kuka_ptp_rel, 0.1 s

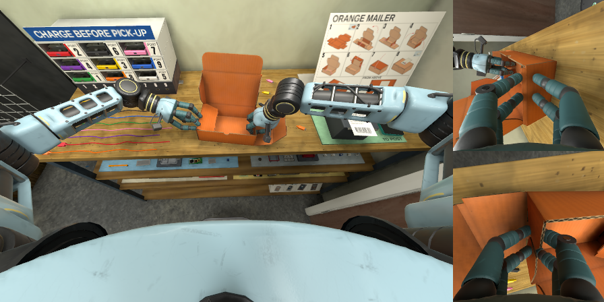R joints 89 49 -102 115 71 -62 -12, 477 -120 876, 29 18 -94, 8 97 21, 0, tips 18 -2 129, 19 11 132, -19 11 131, -19 -1 126. L joints 70 53 -85 87 141 -60 -88, 479 104 916, -12 -86 -49, 8 49 -87, 14, tips 19 14 131, 19 -17 132, -19 -16 131, -19 14 131. Torso joints 670. Base. Camera 115 0 1352, 48 -1 -88, -2 -100 0

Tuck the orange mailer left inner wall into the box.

L: PTP_REL {A1 -0.08, A2 -0.04, A3 0.12, A4 -0.06, A5 -0.06, A6 -0.06, A7 0.03}
L: GRIP(13.1)
